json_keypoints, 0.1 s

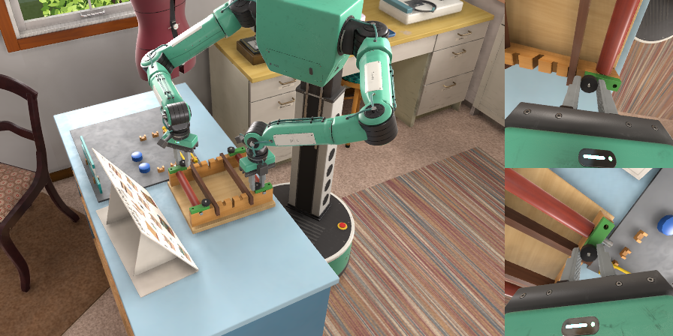R 570 -195 111, 0 0 -100, 20 -98 0, 26. L 528 91 111, 0 0 -100, -88 47 0, 26. Base. Camera 1602 760 1267, -64 -41 -65, -54 84 0
{"right": {"points": [569.3, -195.6, 230.9, 565.2, -172.5, 111.0, 574.2, -217.8, 110.8]}, "left": {"points": [528.2, 90.6, 231.0, 507.6, 101.7, 111.1, 548.3, 79.9, 110.9]}, "base": [0.0, 0.0, 0.000]}

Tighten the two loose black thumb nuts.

{"right": {"points": [569.2, -197.2, 230.0, 574.3, -177.5, 110.1, 563.4, -214.8, 109.8]}, "left": {"points": [528.7, 89.6, 231.1, 517.5, 106.0, 111.2, 539.4, 73.9, 111.1]}, "base": [-0.1, 0.0, 0.000]}
